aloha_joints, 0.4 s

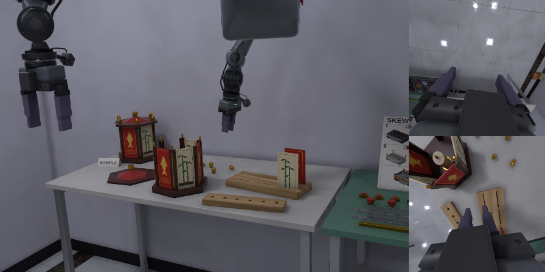R joints 37 98 -99 111 -20 -17 118, 205 -555 254, 16 -8 -98, -43 -90 0, 26. L joints 115 55 -128 112 -69 7 -147, 440 330 462, 0 0 -100, 94 -34 0, 94. Torso joints 729. Base. Camera -101 1151 628, 23 -95 -23, -97 -22 -5
[2.010, 0.967, -2.234, 1.959, -1.209, 0.118, -2.560, 1.00, 0.652, 1.716, -1.726, 1.932, -0.351, -0.292, 2.066, 0.28, 0.729, 0.000, 0.000, 0.000]

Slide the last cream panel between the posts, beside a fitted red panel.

[2.010, 0.966, -2.234, 1.959, -1.209, 0.118, -2.560, 1.00, 0.550, 1.773, -1.894, 2.036, -0.131, -0.326, 1.971, 0.28, 0.728, 0.000, 0.000, 0.000]
